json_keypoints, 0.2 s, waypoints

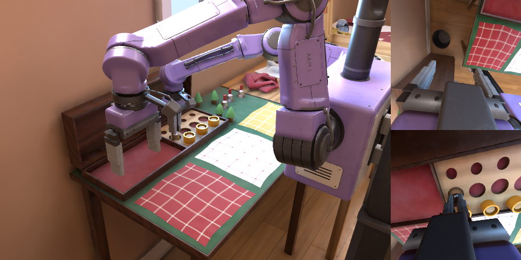R 581 64 54, 0 0 -100, 0 -100 0, 12. L 329 476 268, 0 0 -100, 0 -100 0, 94. Base. Camera -137 888 692, 52 -69 -51, -79 -61 0
{"right": {"points": [580.7, 64.1, 174.4, 580.8, 80.1, 54.4, 580.9, 48.4, 54.3]}, "left": {"points": [328.4, 475.8, 388.2, 328.5, 418.9, 268.1, 328.7, 532.9, 268.2]}, "base": [0.0, 0.0, 0.000]}

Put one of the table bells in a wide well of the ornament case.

{"right": {"points": [580.7, 64.3, 172.2, 580.8, 78.8, 52.2, 580.9, 49.9, 52.2]}, "left": {"points": [329.0, 475.9, 387.8, 329.1, 418.9, 267.8, 329.2, 532.9, 267.9]}}
